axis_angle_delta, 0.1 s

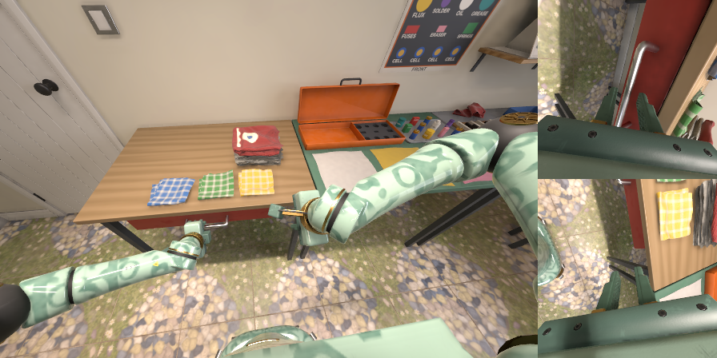R 384 -113 915, 46 14 -88, 88 1 47, 23. L 497 190 720, 71 1 -70, 70 0 71, 31. Base. Head -8 48. Camera 154 -11 1346, 66 -9 -74, -14 -99 0

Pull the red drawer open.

right position: 0.0 0.0 0.0
left position: 0.4 0.1 -0.5; rotation: 0.07 -1.00 0.00 0.1
base: 0.0 0.0 0.0
